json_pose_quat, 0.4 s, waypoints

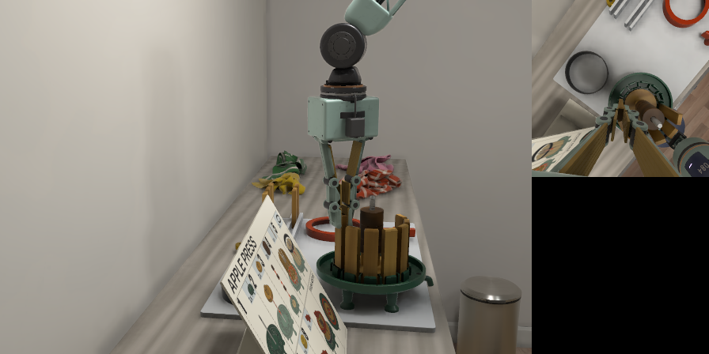R 684 -42 193, 0 0 -100, -87 -50 0, 10. Base. Camera 638 1205 558, 15 -96 -22, -99 -16 -1
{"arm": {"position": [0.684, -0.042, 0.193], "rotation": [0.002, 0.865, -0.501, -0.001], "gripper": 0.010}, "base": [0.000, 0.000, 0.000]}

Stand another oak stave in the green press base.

{"arm": {"position": [0.684, -0.042, 0.174], "rotation": [0.001, 0.865, -0.501, 0.000], "gripper": 0.000}}
